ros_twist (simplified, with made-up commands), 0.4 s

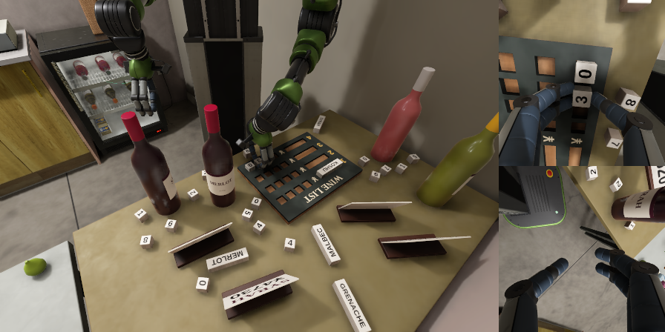R 110 -221 1015, 33 -1 -95, 95 0 33, 37, tips 0 -28 146, 12 26 146, -12 26 146. L 175 112 858, 1 0 -100, -81 -59 0, 20, tips 0 19 145, 12 -18 146, -12 -18 146. Base. Camera 719 86 1389, -70 -1 -72, 0 100 -1

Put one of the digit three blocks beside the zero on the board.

right_twist: {linear: {x: 0.000, y: 0.000, z: 0.000}, angular: {x: 0.00, y: 0.00, z: 0.00}}
right_gripper: {position: 0.038}
right_thumb: {thumb_x: 0.000, thumb_y: 0.000, thumb_z: 0.000}
right_index: {index_x: 0.000, index_y: 0.000, index_z: 0.000}
right_middle: {middle_x: 0.000, middle_y: 0.000, middle_z: 0.000}
left_twist: {linear: {x: 0.000, y: 0.000, z: -0.003}, angular: {x: 0.00, y: 0.00, z: 0.00}}
left_gripper: {position: 0.025}
left_thumb: {thumb_x: 0.000, thumb_y: 0.027, thumb_z: 0.007}
left_index: {index_x: 0.000, index_y: -0.024, index_z: 0.005}
left_middle: {middle_x: 0.000, middle_y: -0.022, middle_z: 0.005}
cmd_vel: {linear: {x: 0.000, y: 0.000}, angular: {z: 0.000}}
